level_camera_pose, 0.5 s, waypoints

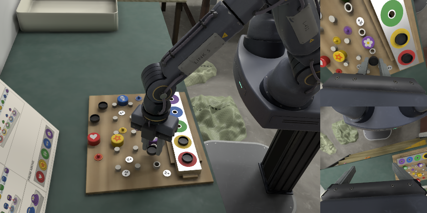R 194 374 971, 0 100 0, -2 0 -100, 110. L 24 633 529, 0 100 0, 91 0 -40, 29. Base. Camera 679, 5 67 74, 100 -7 0
R548593493500600500498500400110 L506658382500600500591500460029 B500500500

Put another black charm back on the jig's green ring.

L519653398500600500590500455025
